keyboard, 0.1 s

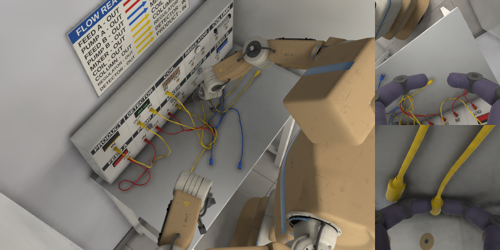R -76 1390 939, -26 85 46, -87 0 -50, 8, tips 0 -14 129, 0 11 128. L -77 1158 362, -5 99 13, -94 0 -33, 22, tips 0 20 130, 0 -19 131. Base. Camera 1390, -7 86 50, 100 9 0

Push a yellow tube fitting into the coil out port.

R> d2 r5 s3 x8 thumb 0 1 -1 index 0 -1 -1
